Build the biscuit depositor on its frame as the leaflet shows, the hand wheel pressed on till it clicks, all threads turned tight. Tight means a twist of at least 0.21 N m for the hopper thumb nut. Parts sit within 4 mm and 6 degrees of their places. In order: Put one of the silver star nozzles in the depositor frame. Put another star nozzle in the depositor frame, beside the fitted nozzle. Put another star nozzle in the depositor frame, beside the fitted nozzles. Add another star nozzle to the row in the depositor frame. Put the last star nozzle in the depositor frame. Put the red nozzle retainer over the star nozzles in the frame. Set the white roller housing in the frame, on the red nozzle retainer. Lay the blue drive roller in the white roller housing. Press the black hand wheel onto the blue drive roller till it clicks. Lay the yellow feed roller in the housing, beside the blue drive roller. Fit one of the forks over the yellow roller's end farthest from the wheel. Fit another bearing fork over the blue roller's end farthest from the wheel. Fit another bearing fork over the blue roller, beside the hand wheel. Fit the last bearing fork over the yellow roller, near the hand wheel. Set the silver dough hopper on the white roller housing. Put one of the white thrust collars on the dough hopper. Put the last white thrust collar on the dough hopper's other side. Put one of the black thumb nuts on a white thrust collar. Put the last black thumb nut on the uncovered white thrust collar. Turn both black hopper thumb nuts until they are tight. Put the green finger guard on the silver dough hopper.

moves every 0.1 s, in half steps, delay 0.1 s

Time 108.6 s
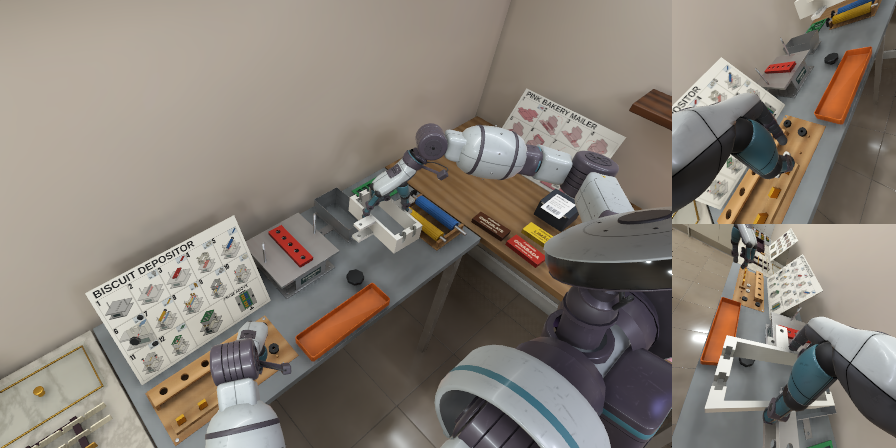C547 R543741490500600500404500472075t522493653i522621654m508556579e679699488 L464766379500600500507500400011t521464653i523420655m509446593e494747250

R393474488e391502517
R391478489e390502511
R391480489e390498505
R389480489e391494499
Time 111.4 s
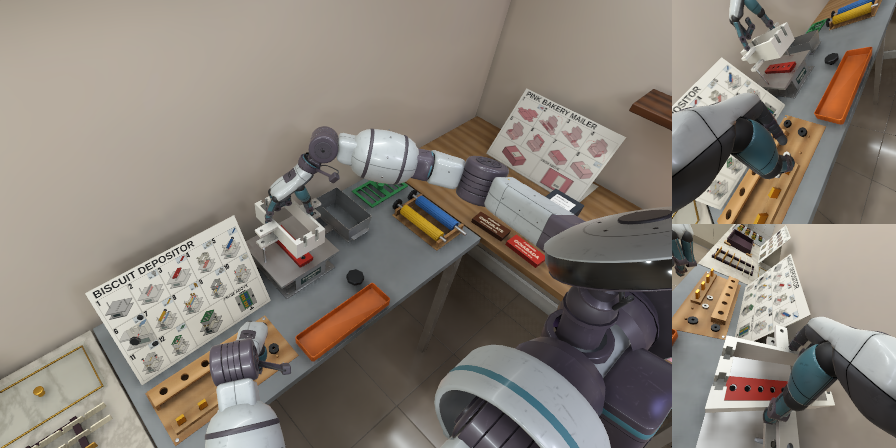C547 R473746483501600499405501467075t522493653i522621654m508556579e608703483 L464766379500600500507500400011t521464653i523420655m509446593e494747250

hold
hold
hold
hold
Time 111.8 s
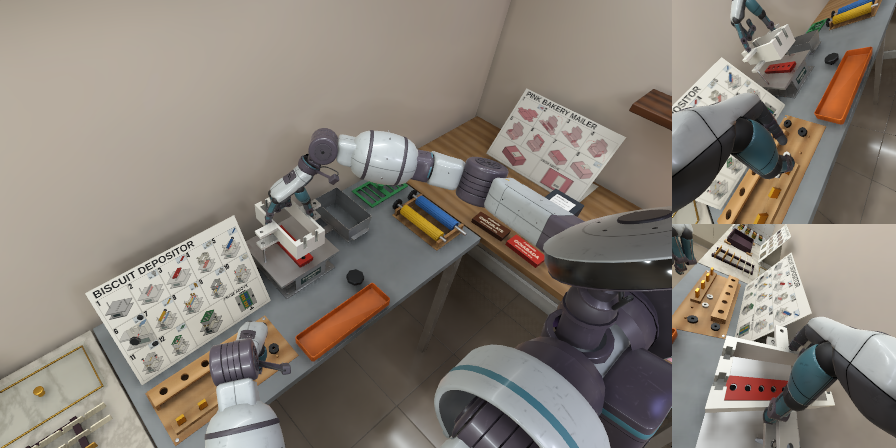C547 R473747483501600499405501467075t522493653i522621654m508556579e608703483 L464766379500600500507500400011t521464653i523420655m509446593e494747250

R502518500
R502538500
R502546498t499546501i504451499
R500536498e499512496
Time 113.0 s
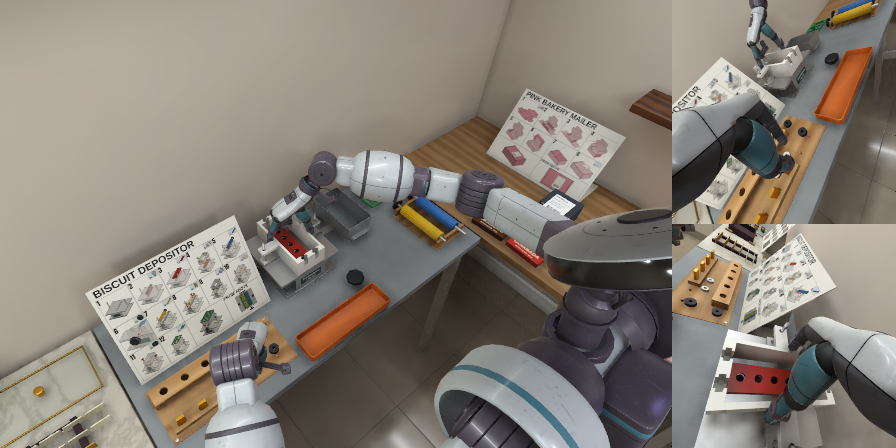C547 R473767483501600499405500468075t521493653i523621655m508556579e608712480 L464766379500600500507500400011t521464653i523420655m509446593e494747250

hold
hold
R500504500t501535502i501464501
Rt500512502i500488502
Rt500499500i500501500
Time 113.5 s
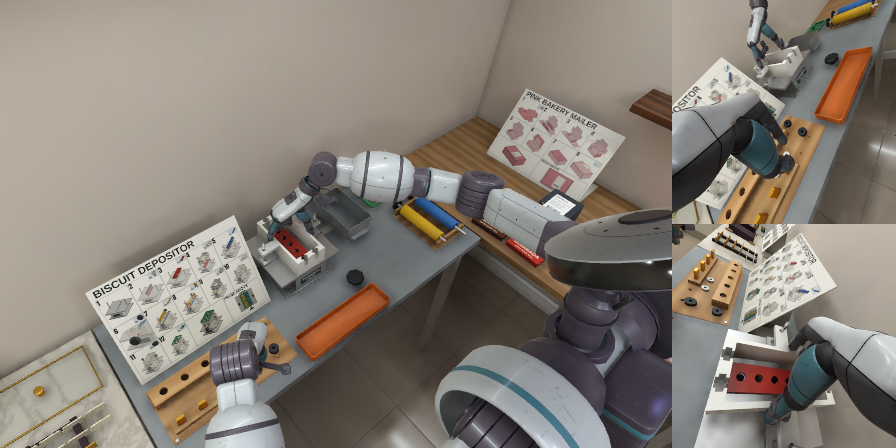C547 R473767483501600499405500467075t521493653i522621654m508556579e608712480 L465766379500600500507500400011t521464653i523420655m509446593e494747250

hold
hold
Rt500501501i500500501
Rt500499500i500502500
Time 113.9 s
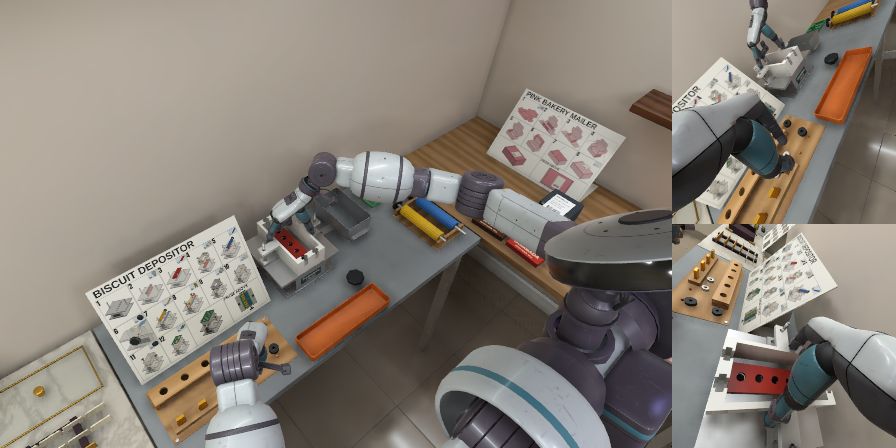C547 R473767483501600499405500467080t520490653i522624654m508556579e608713480 L465766379500600500507500400011t521464653i523420655m509446593e494747250

Rt501497499i501506498m500499504
Rt501497499i500505498m500500507
Rt502497499i500505498m500500507
Rt501499500i499501500m500500507
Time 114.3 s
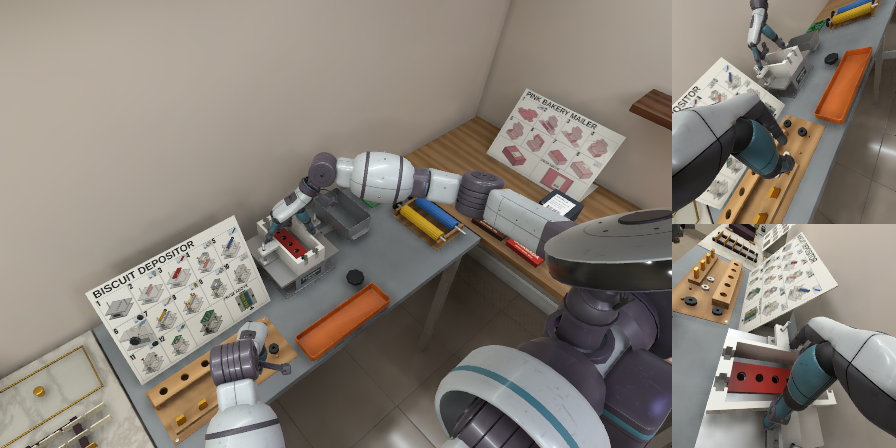C547 R473768483501600499405501467086t521486652i523631652m508555585e608713480 L464766379500600500507500400011t521464653i523420655m509446593e494747250

Rm500499506
Rm500499505
Rm500500503
Ri500499500
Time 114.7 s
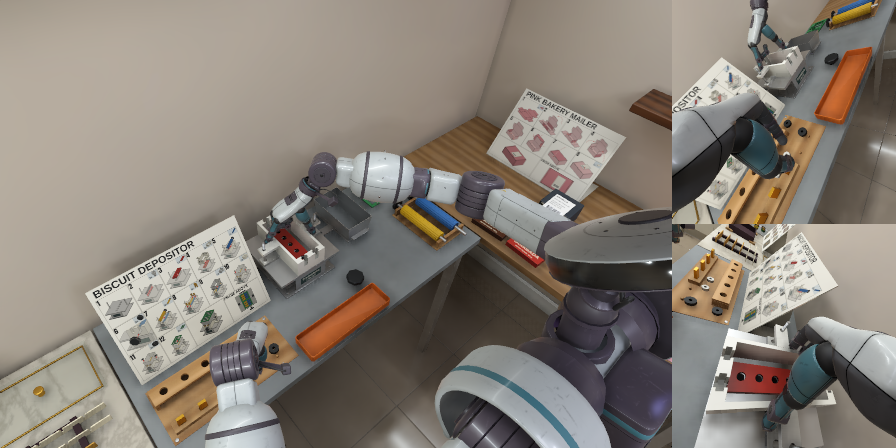C547 R473767483501600499405501467086t522486652i522630653m508554592e608713480 L464766379500600500507500400011t521464653i523420655m509446593e494747250

Rm500500501
hold
hold
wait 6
R500496500
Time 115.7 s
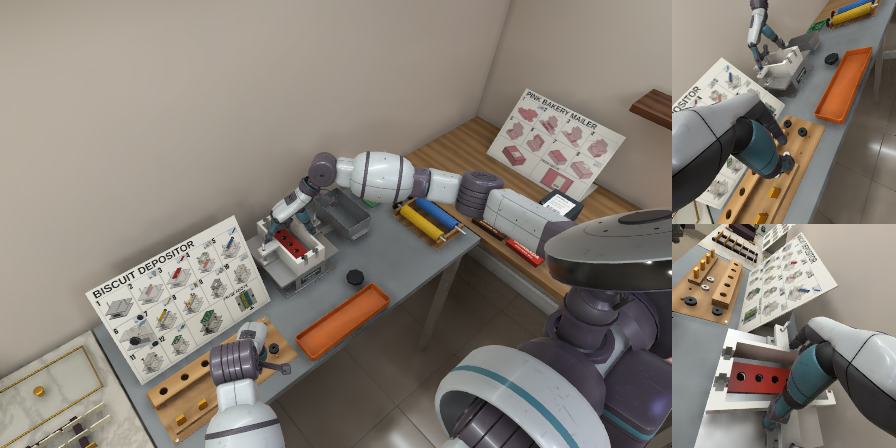C547 R473767483501600499405501467085t522486652i522629652m508554593e608713480 L464766379500600500507500400011t521464653i523420655m509446593e494747250

R500478500
R502454500
R510428503
R521416509e519458522
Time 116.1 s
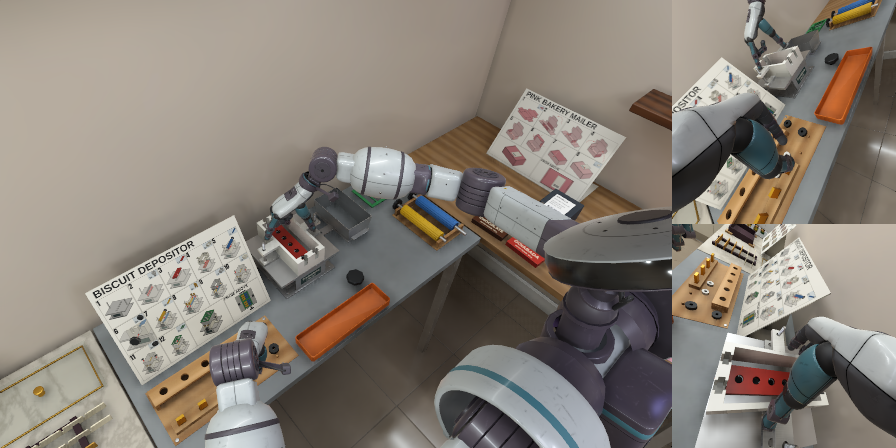C547 R474761483501600499405501467085t522486652i522629652m508554593e609711481 L464766379500600500507500400011t521464653i523420655m509446593e494747250

R545428520500500498500
R564452528
R560476526
R543486518
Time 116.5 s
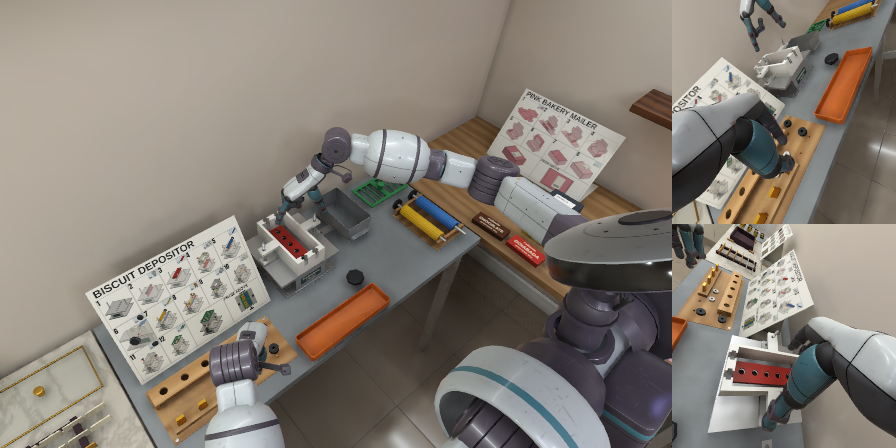C547 R484747488501600500405501468085t522486652i522630652m508554593e617704486 L464766379500600500507500400011t521464653i523420655m509446593e494747250

R519494507
R504498501
hold
hold
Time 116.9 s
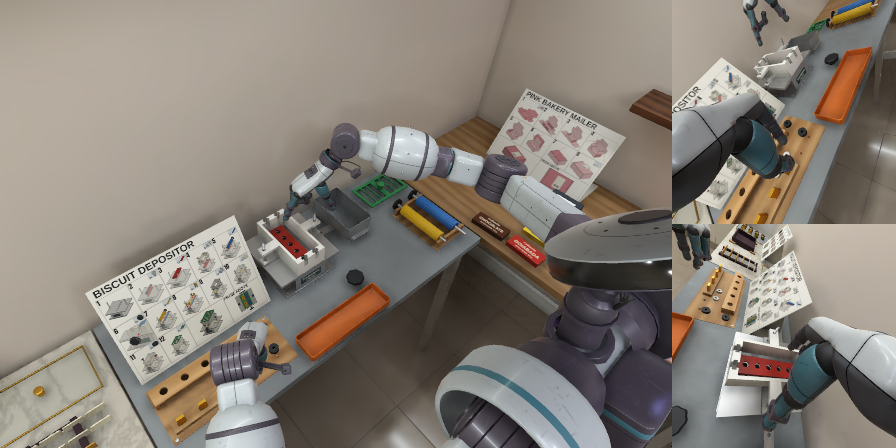C547 R488746489501600499405501467085t522486652i522630652m508554593e622704487 L464766379500600500507500400011t521464653i523420655m509446593e494747250

hold
hold
hold
hold
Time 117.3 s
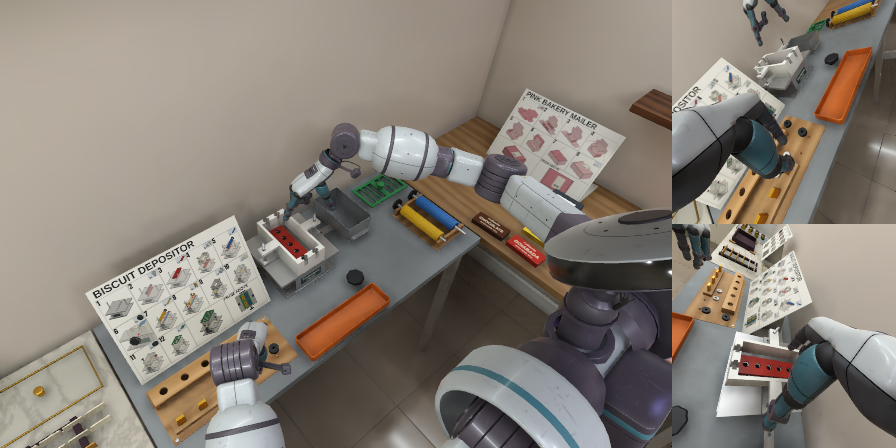C547 R488746489502600499405501467085t522486652i522630652m508554593e622704487 L465766379500600500507500400011t521464653i523420655m509446593e494747250

hold
Ri502500500m500500506
Ri506500501m499506528
Ri508501501m498534552
Ri508500501m498562552
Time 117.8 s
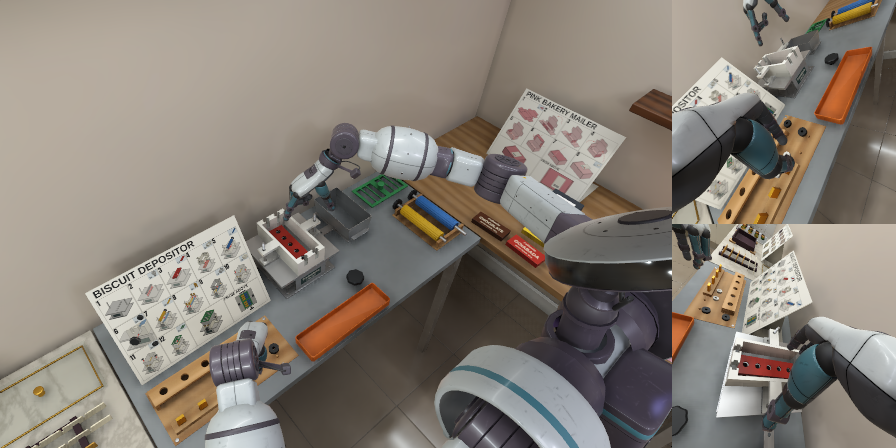C547 R488746489502600499405501467085t522486652i524630653m509554604e622704487 L464766379500600500507500400011t521464653i523420655m509446593e494747250

Ri506499501m499560531
Rm504542507
Rm503520499
hold
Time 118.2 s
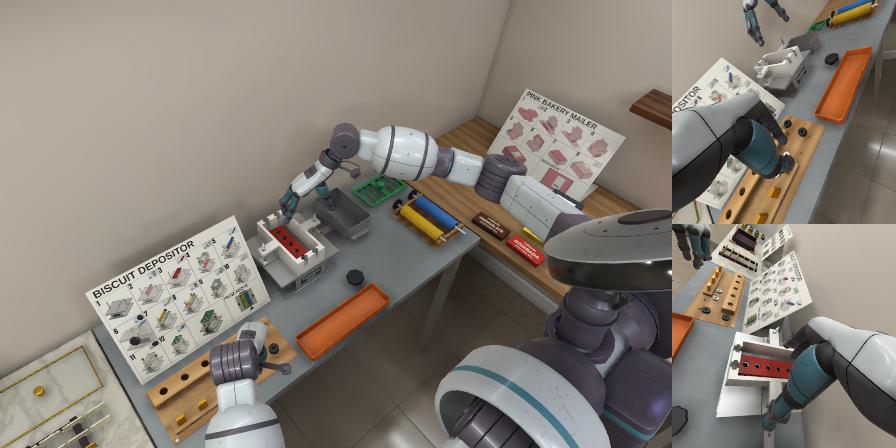C547 R488746489502600499405501467119t522486652i533629654m507621656e622704487 L464766379500600500507500400011t521464653i523420655m509446593e494747250

R505498503t500502501i500496501m501498500
R515484508500498500500t500505501i500493501m500492500
R534476515500496500500t500508501i500490500m500489500
R563494530500494500500t500510501i500490500m500489500
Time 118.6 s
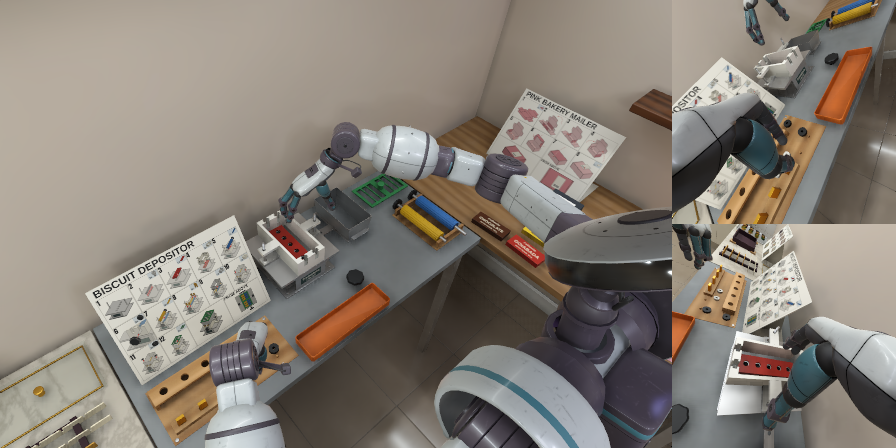C547 R489745490502600499406501467116t522488652i533625655m509625655e623703488 L464766379500600500507500400011t521464653i523420655m509446593e494747250

R589522542500492500500t500511501i500490500m500489500e578508512
R600534549498490500500i500490500m500489500e586512510
R600530549498490500500i500490500m500489500e584510507
R597532547498490500500t499502498i500490500m500489500e579510501
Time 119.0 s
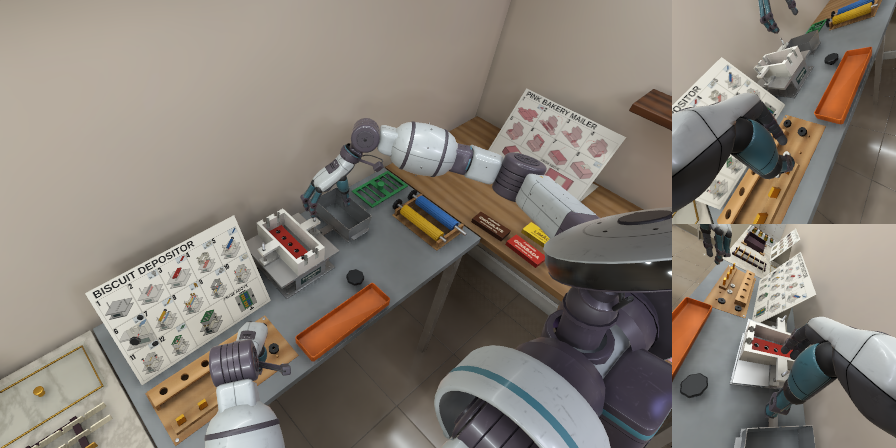C547 R506747498501600500408501462089t522502655i533611655m509611655e638704490 L465766379500600500507500400011t521464653i523420655m509446593e494747250

R597532545500490500500t499505499i500490500m500489500e577508500
R597530545500490498500t500509500i500489500m500494500e572506498
R599534547500490498500t500510500i500495500m500495500e570506495
R598532549498490500500t500511500i500495500m500496500e568502493
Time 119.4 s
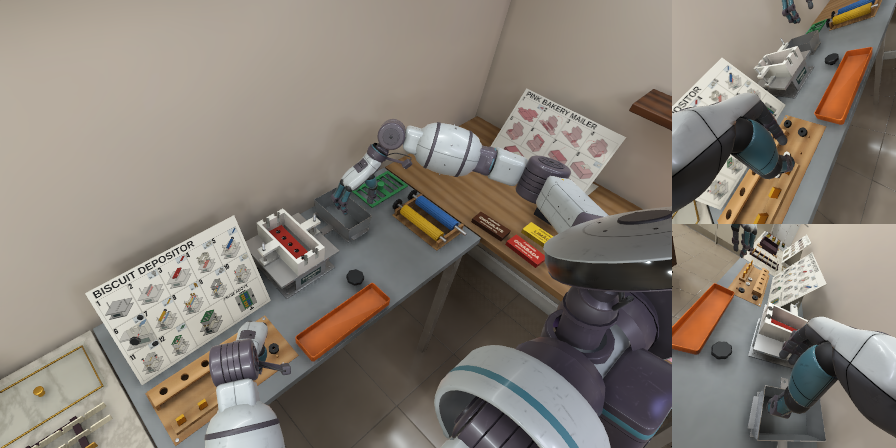C547 R529755509501600500411501454068t521509653i533596655m509597655e659707490 L464766379500600500507500400011t521464653i523420655m509446593e494747250

R598530549498490500500t500511500
R597534547500490498500t500500499i500498500
R597532545500490498500t501510499i500494499m500494499
R597530545500490498500t500501500i501500500m500499500
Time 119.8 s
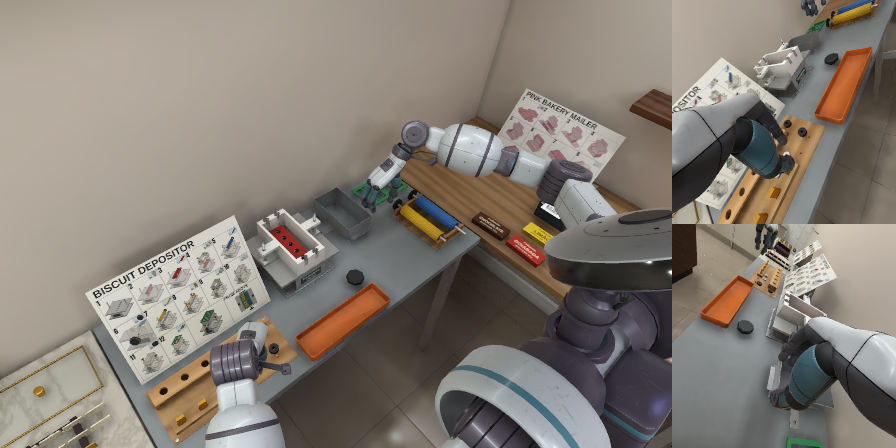C547 R548761519500600500414500448055t521518653i533593655m509594655e669707488 L465766379500600500507500400011t521464653i523420655m509446593e494747250

R597532547500490498500t500504500i500501500m500501500e549494491
R597532547500490500500e545492492
R597532547500490500500i500501500e541494490
R597530547500490498500e535496491
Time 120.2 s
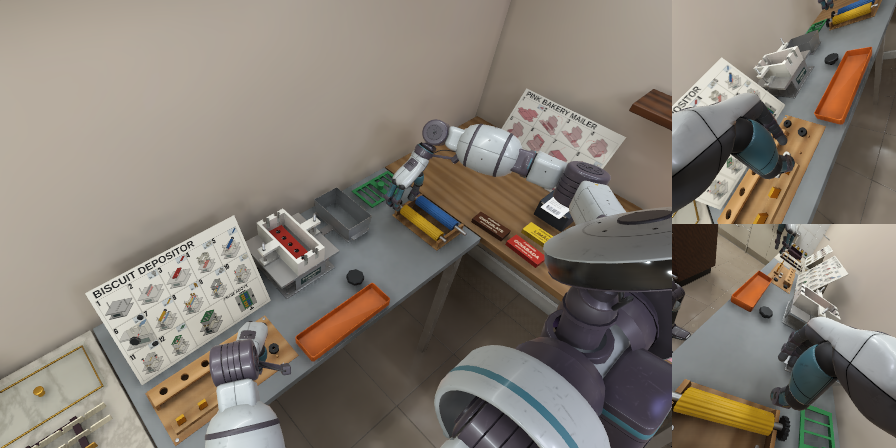C547 R569768529500600500419500442051t522522653i533593655m509593654e681706486 L465766379500600500507500400011t521464653i523420655m509446593e494747250

R597532547500490498500e531496492
R595534544500490498500e525498493
R589526544500492500500
R569520533500494500500
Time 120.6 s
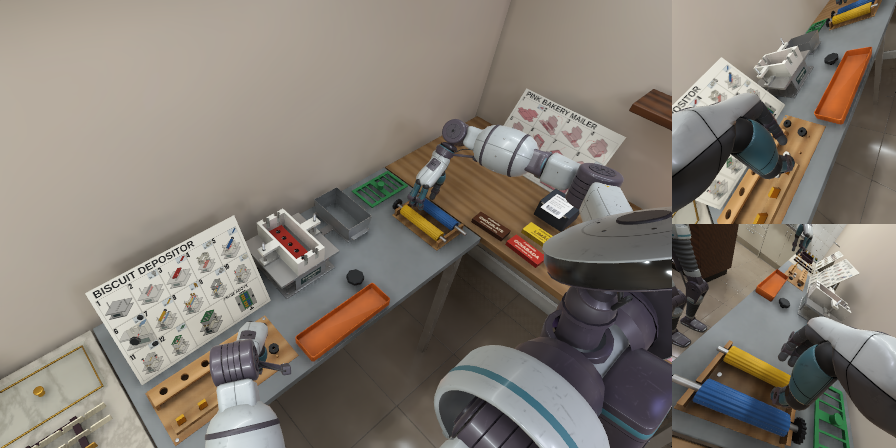C547 R592775540499600500424500435050t522522653i534593655m509593654e689706483 L464766379500600500507500400011t521464653i523420655m509446593e494747250

R547518522500496498500
R522506511
hold
hold
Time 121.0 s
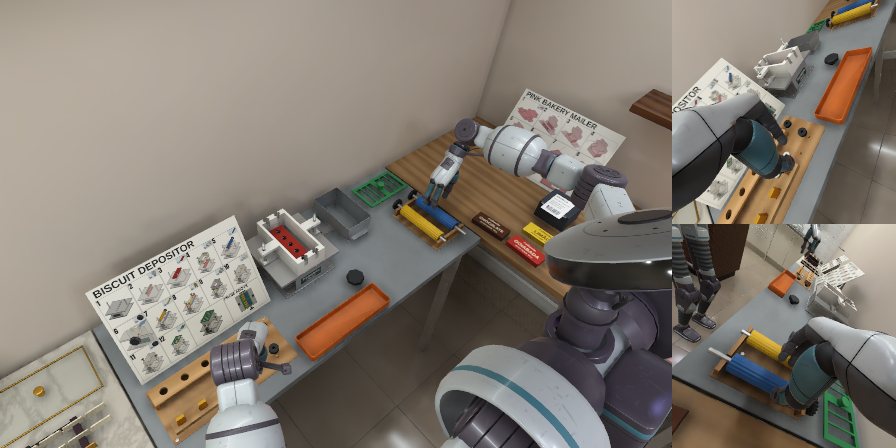C547 R601778544499600500425499433050t522522653i534593655m509593654e690706483 L465766379500600500507500400011t521464653i523420655m509446593e494747250

hold
R502520502502500500500
R504540501
R502548500
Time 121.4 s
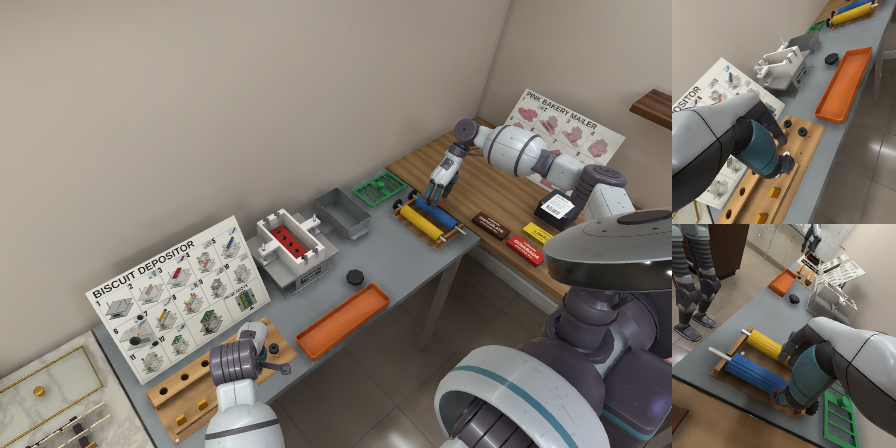C547 R601779544500600500425500433050t522522653i534593655m509593654e690706483 L464766379500600500507500400011t521464653i523420655m509446593e494747250

R500544500
R498538500
R500534500
R500520500
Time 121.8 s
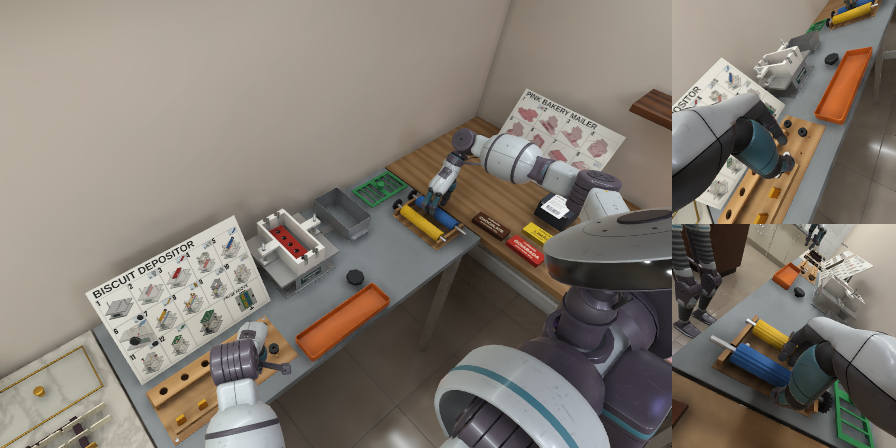C547 R601789544500600500425500433050t522522653i534593655m509593654e688710482 L464766379500600500507500400011t521464653i523420655m509446593e494747250

hold
hold
hold
Rt500501500i500498500m500498500
Rt500505500i500495500m500495500
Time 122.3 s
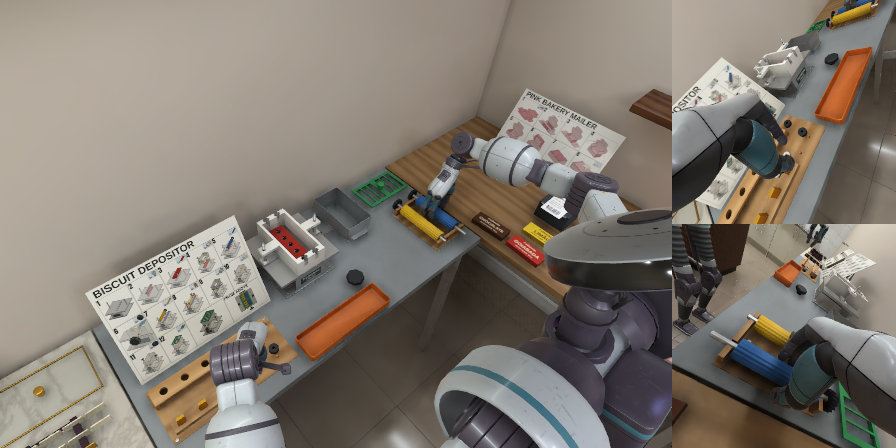C547 R601792544500600501425500433050t522522653i534593655m509593654e687712482 L464766379500600500507500400011t521464653i523420655m509446593e494747250

Ri500495500m500495500
Ri500495500m500495500
Rt500503500i500499500m500500499
Rt500503501i500501500m500501500
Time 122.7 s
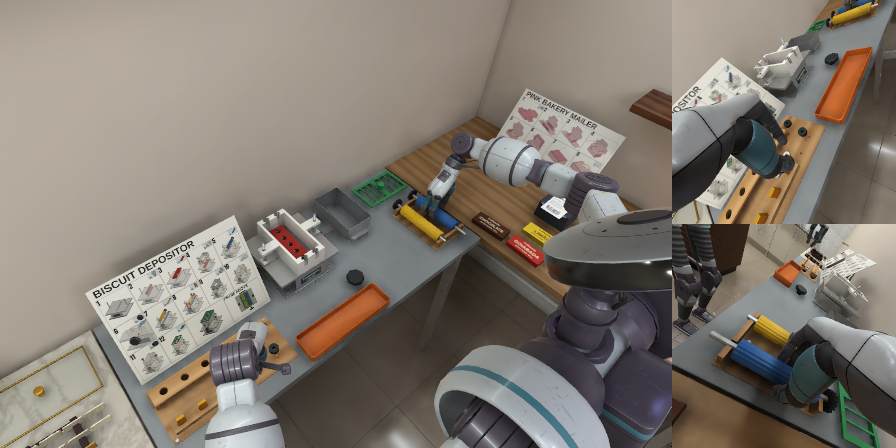C547 R601792544500600501425500433041t522527653i534588655m509589655e687712482 L464766379500600500507500400011t521464653i523420655m509446593e494747250

R502500500t500503500i500501500m500501500
Rt499504500
Rt499505500
hold
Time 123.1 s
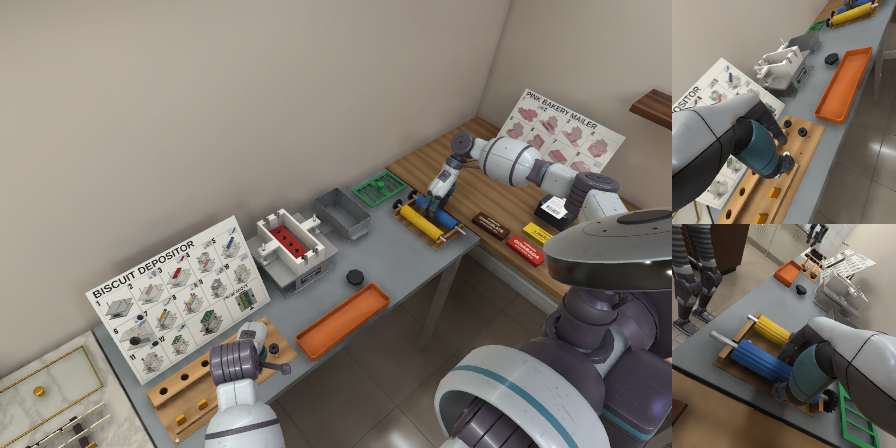C547 R602792544500600501425500433038t521531653i534590655m509590655e687712482 L464766379500600500507500400011t521464653i523420655m509446593e494747250

Rt500504500
Rt501507498i499495499m500496499
Rt502522493i499487497m499488496
Rt504535487i498480495m499482494
Rt504538485i498479494m499481493
Rt505538485i498479494m499481493
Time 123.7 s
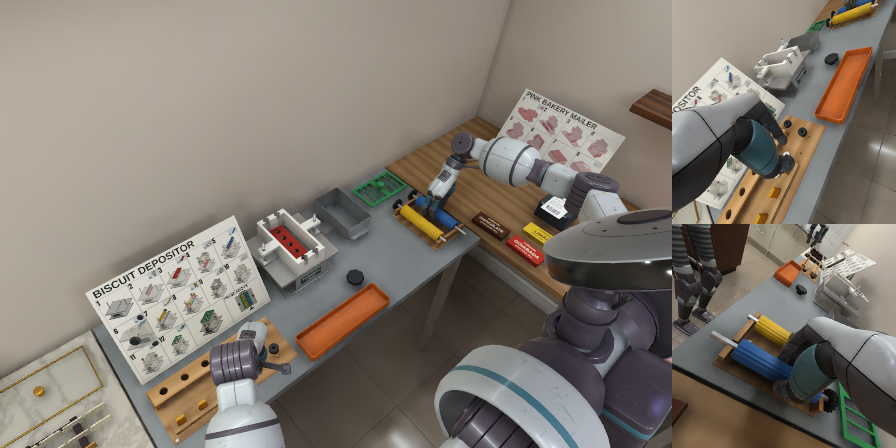C547 R602792544500600501425500433032t521535653i534588654m509588654e687712482 L464766379500600500507500400011t521464653i523420655m509446593e494747250

hold
hold
R500496500e502490502
R498474498
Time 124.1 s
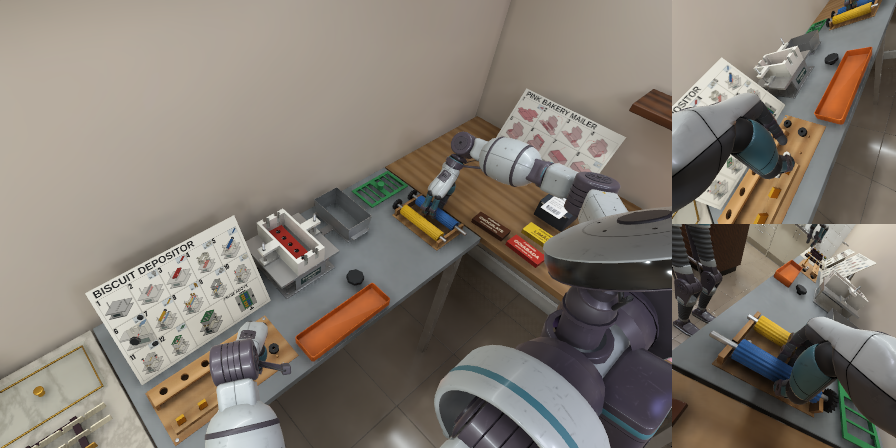C547 R602792544500600501425500433032t521535653i534587654m509587654e687712482 L464766379500600500507500400011t521464653i523420655m509446593e494747250

R492448497
R474424489502500500500
R455414478504500497500
R429428465503500495500
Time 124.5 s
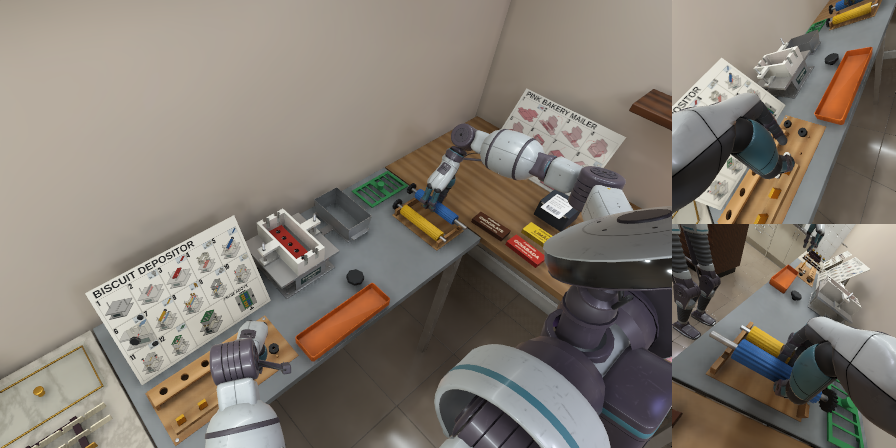C547 R598780543500600502425501433032t521535653i534587654m509587654e689707483 L465766379500600500507500400011t521464653i523420655m509446593e494747251

R412450460503500494500e468490515
R403466457503500494500e456494516
R404466459505500495500e452496515
R403466457505500495500e445500514
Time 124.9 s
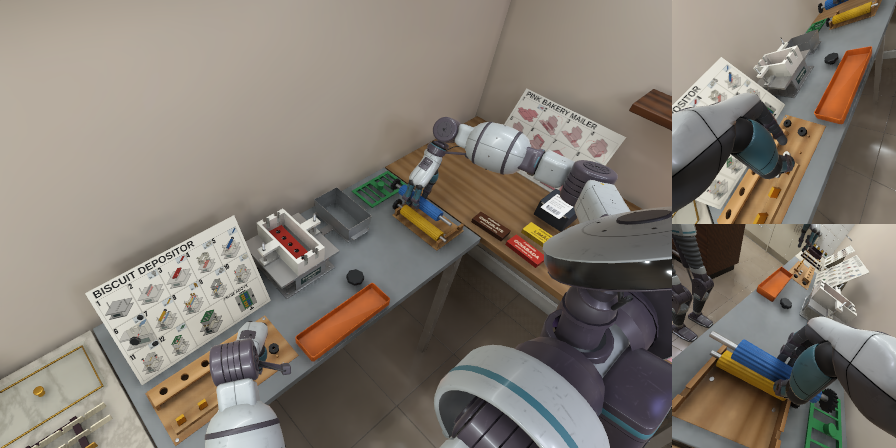C547 R579770534505600505426507434032t521535653i534587654m509587654e683705486 L464766379500600500507500400011t521464653i523420655m509446593e494747250

R405468452503500495500e439500514
R403468453503500495500e435500515
R403466457505500495500e431496513
R403470457505500493500e425496512
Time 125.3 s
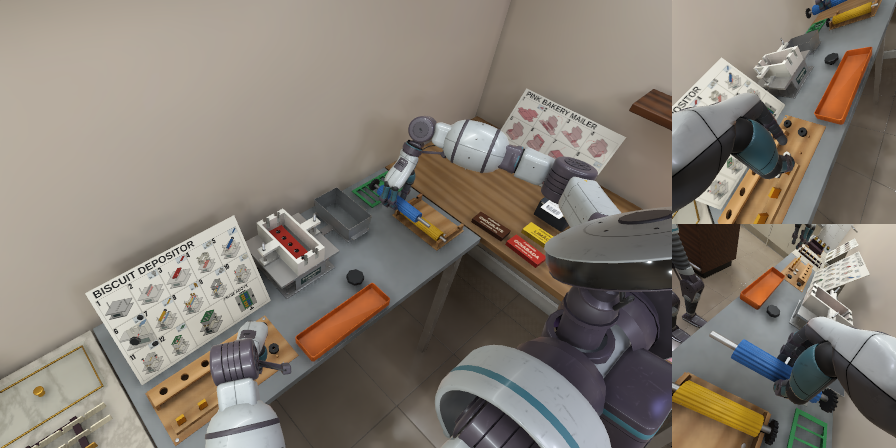C547 R559763525509599508426512434032t521535653i534587654m509587654e671705489 L465766379500600500507500400011t521464653i523420655m509446593e494747251

R403468455505500495500e421494511
R403468455503500495500t504539484e418494507
R403466455503500495500e414490506
R403468455505500495500e411488502
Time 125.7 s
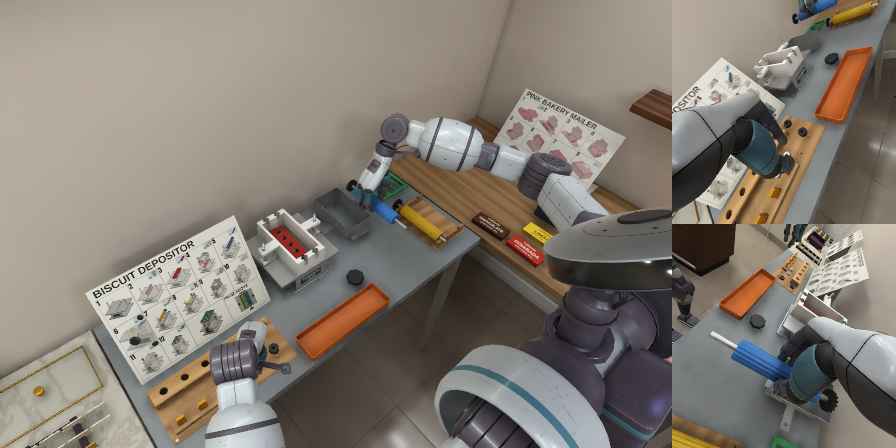C547 R538757516514598511427518434031t521535653i534587654m509587654e654704491 L464766379500600500507500400011t521464653i523420655m509446593e494747251

R403468455505500495500e409486498
R403466457505500495500e406482495
R403468455505500495500e402480491
R403470455505500493500e401478487
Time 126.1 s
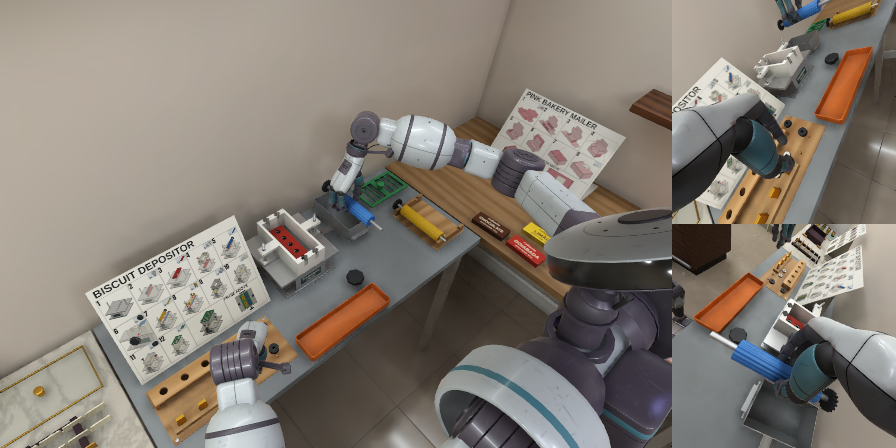C547 R517751506518597515428523435031t521535653i534587654m509587654e634701490 L464766379500600500507500400011t521464653i523420655m509446593e494747251

R403466457505500495500e399474482
R403468457505500495500e398474476
R403466455505500495500e397472470
R403476453505500495500e394474464
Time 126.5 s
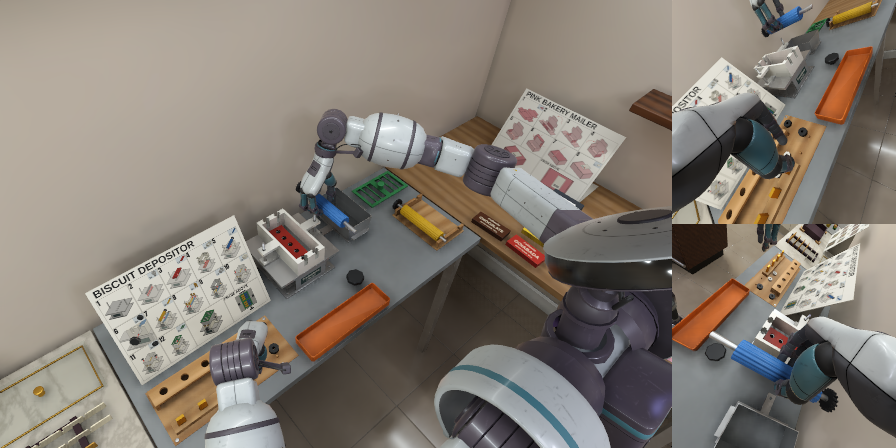C547 R496744497523596518429529436031t521535653i534587654m509587654e612696486 L464766379500600500507500400011t521464653i523420655m509446593e494747251

R405490456507500495500e397478457
R420522464505498495500e415494457
R444558473504498497500e440516462
R472566488e473528477
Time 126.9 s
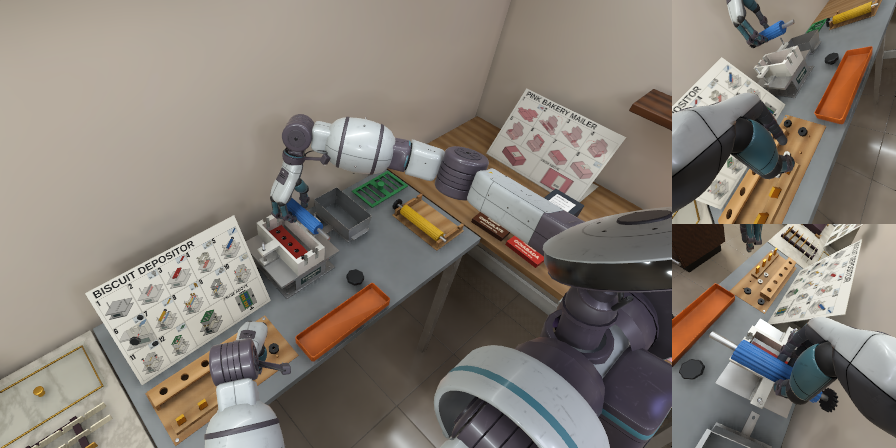C547 R478746488527594521431534437031t521535653i534587654m509587654e590692477 L464766379500600500507500400011t521464653i523420655m509446593e494747251

R492546499e495520491
R503524504
R504508499
hold
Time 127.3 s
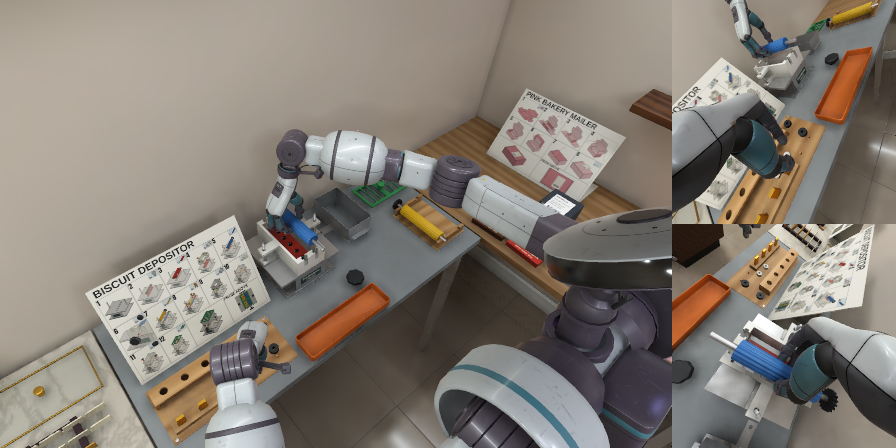C547 R476756488527594521431535437031t521535653i534587654m509587654e586696474 L465766379500600500507500400011t521464653i523420655m509446593e494747251

hold
hold
hold
R502496502
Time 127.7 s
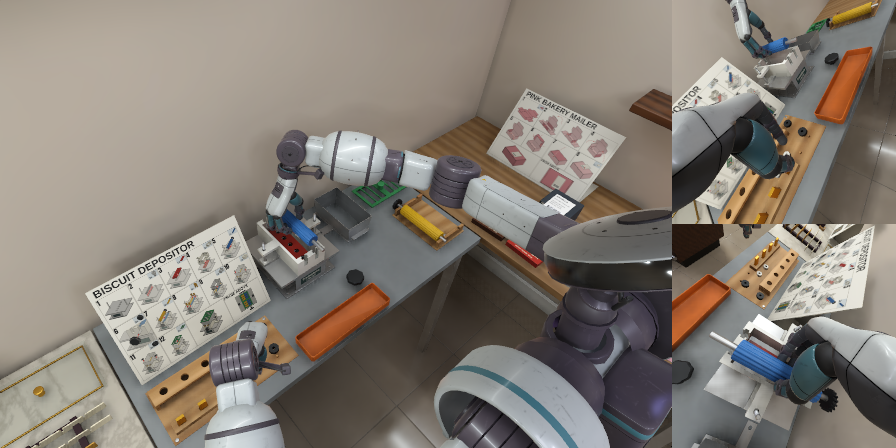C547 R476756487527594522431534437031t521535653i534587654m509587654e586696474 L464766379500600500507500400011t521464653i523420655m509446593e494747250

hold
hold
hold
R500512498502500502500
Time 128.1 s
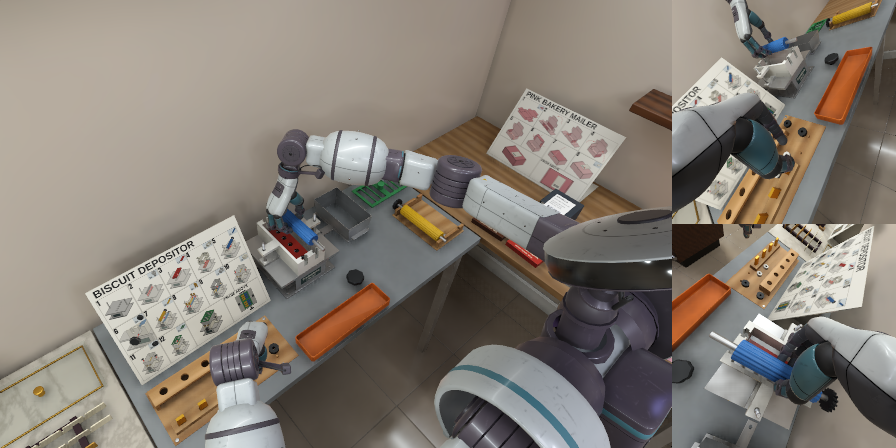C547 R476755488527594522431534437031t521535653i534587654m509587654e587696474 L464766379500600500507500400011t521464653i523420655m509446593e494747250

R500524498504500501500
R500530498
R500522498
R500518498500500502500
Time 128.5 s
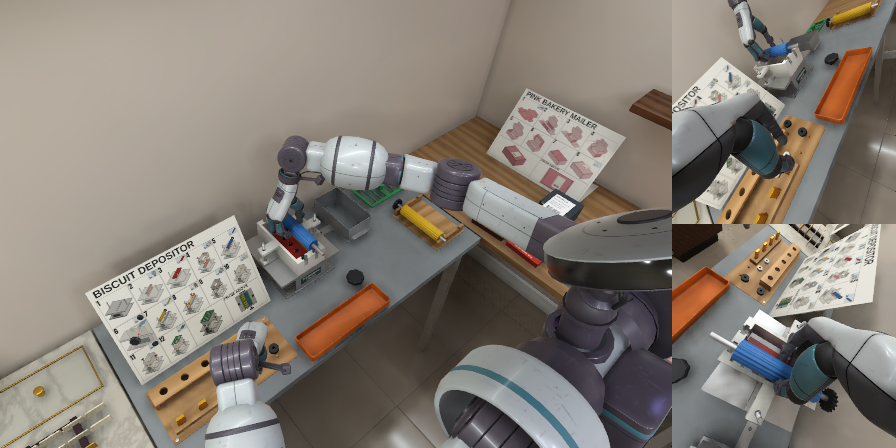C547 R476761487526594523430535437031t521535653i534587654m509587654e587699474 L464766379500600500507500400011t521464653i523420655m509446593e494747250

R500516498
R500510500
hold
hold
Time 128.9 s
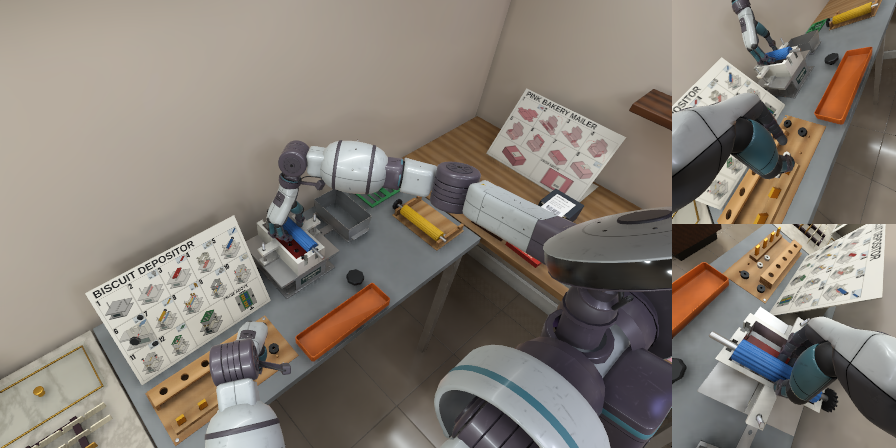C547 R476764487526594523430535438031t521535653i534587654m509587654e587701474 L464766379500600500507500400011t521464653i523420655m509446593e494747250

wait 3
R500496498
hold
hold
R500496498
hold
R502498498t503530489i498484496m500486495
Rt501510498i499495499m500495499
Rt500499500i500501500m499500500
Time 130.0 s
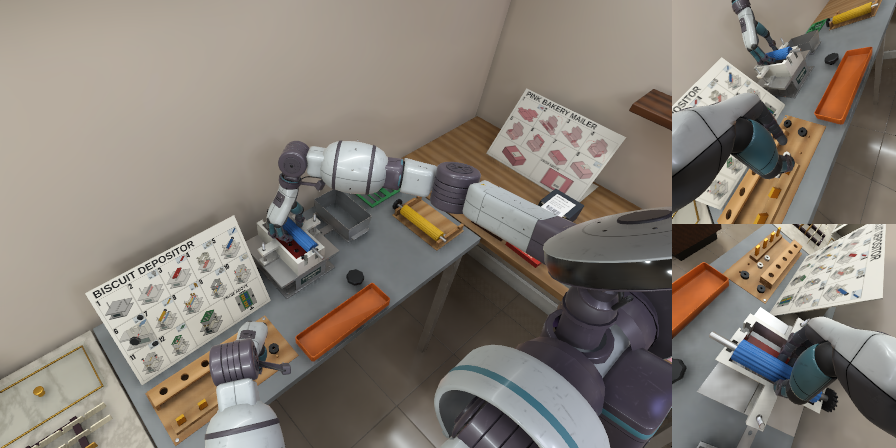C547 R476764487526594523430535438032t521535653i534587654m509588654e588701474 L464766379500600500507500400011t521464653i523420655m509446593e494747250

R500498500m499500500
Rt500494500i500503500m500503500
Rt500490500i500506500m501507500
Rt500488500i500509500m501509500
